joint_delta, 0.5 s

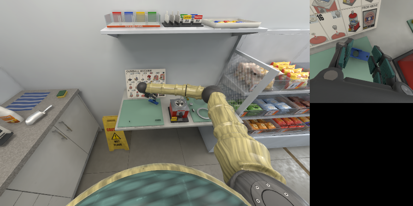R joints 78 33 89 91 44 94 107, 889 -190 107, 41 -46 -79, -74 -68 1, 50. Torso joints 768. Base. Head -14 44. Camera 131 -19 760, 70 -17 -70, -24 -97 0

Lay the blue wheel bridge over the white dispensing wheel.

R494491495482492483499500 B500500500
